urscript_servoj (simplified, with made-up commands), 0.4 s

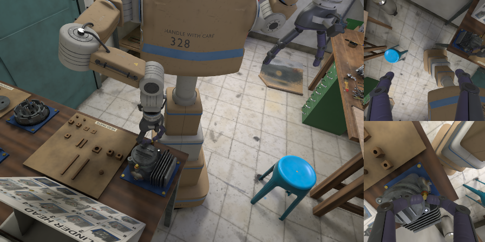R joints 92 19 -111 108 -70 -5 59, 334 -165 98, 1 0 -100, -49 87 -1, 5, tips 0 -10 130, 0 11 131. L joints 164 10 -140 92 -65 70 -116, 345 221 485, 0 0 -100, 0 -100 0, 126, tips 0 75 146, 0 -74 147. Torso joints 631. Base. Camera 841 -165 790, -66 14 -74, 9 99 10
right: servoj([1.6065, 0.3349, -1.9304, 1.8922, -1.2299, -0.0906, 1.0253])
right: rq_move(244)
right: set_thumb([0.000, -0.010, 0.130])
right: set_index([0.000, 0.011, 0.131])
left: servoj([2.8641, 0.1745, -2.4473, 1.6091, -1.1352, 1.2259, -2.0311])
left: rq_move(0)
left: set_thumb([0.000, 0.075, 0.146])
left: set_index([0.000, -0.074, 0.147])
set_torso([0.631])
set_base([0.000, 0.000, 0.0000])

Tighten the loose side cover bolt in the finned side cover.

right: servoj([1.5807, 0.3368, -1.9142, 1.8773, -1.2458, -0.0998, 1.8837])
right: rq_move(255)
right: set_thumb([0.000, 0.000, 0.123])
right: set_index([0.000, -0.007, 0.119])
left: servoj([2.8582, 0.1856, -2.4364, 1.6235, -1.1311, 1.2105, -2.0154])
set_torso([0.635])
